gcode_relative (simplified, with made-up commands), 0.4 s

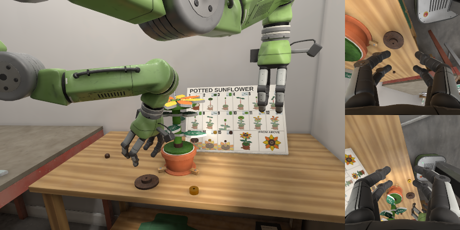R 455 -338 279, 0 0 -100, -100 1 0, 49, tips 18 -33 147, 18 32 147, -18 32 146, -18 -32 147. L 349 5 133, 10 41 -91, -97 24 0, 52, tips 18 34 147, 18 -34 146, -18 -34 146, -18 34 147. Base. Camera -102 -366 402, 84 47 -26, 47 -88 -7

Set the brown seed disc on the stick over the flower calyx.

T2 G91 G1 X28.9 Y8.7 Z-46.7 A4.4 B-1.1 C-13.3 S51.9
